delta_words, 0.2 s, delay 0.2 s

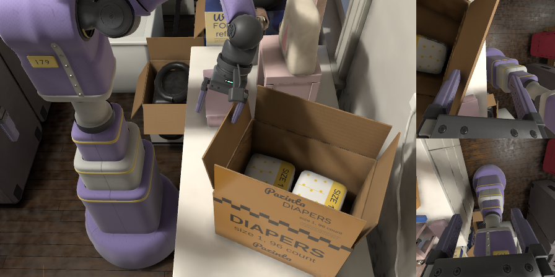R -400 553 427, 0 100 0, -100 0 3, 68. L -6 657 551, -31 89 -32, -95 -27 18, 68. Camera 987, -3 81 59, 100 4 0

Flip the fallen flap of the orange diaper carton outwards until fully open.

R right 0 tipaway 0 L left 36 down 15 away 17 tipaway 0
